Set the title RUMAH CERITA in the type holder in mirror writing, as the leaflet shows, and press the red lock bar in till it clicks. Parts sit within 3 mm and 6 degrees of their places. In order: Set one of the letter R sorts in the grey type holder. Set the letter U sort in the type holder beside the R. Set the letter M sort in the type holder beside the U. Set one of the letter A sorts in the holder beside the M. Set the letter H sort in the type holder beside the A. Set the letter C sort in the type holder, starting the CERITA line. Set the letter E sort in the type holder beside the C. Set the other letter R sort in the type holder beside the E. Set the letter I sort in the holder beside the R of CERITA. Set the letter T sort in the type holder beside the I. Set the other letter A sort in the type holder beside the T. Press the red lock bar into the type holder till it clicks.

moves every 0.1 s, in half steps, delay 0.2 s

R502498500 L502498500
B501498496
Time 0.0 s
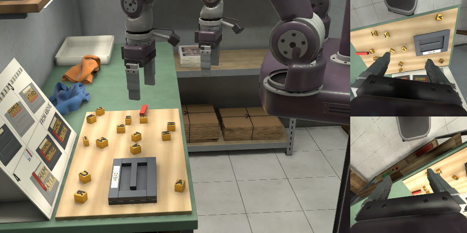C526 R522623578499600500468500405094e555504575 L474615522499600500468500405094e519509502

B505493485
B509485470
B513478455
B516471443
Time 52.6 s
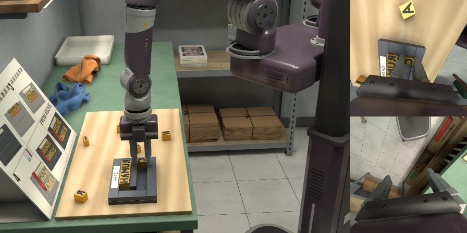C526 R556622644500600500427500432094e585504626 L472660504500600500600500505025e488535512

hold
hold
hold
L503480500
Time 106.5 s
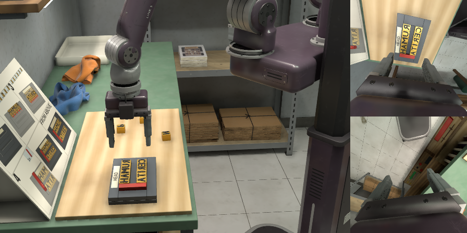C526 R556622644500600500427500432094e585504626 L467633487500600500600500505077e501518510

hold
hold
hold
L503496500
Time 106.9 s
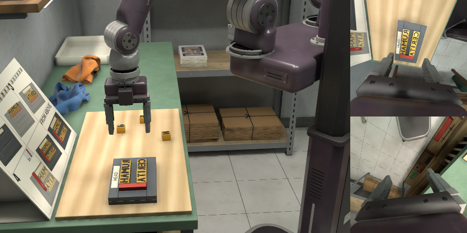C526 R556622644500600501427500432094e585504626 L467628490500600500600500505077e502515513

hold
hold
hold
hold
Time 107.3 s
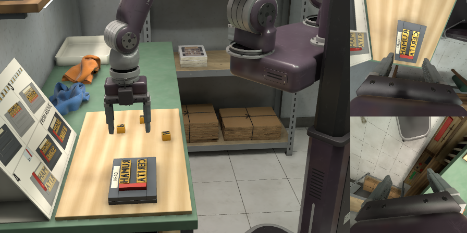C526 R556622644500600500427500432094e585504626 L467628490500600500600500505077e502515513

hold
hold
hold
hold
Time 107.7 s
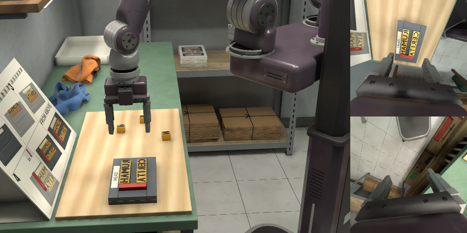C526 R556622644500600500427500432094e585504626 L467628490500600500600500505077e502515513

hold
hold
hold
hold
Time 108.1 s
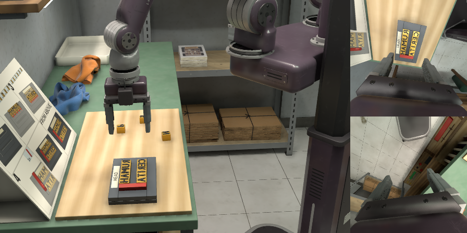C526 R556622644500600500427500432094e585504626 L467628490500600500600500505077e502515513

done
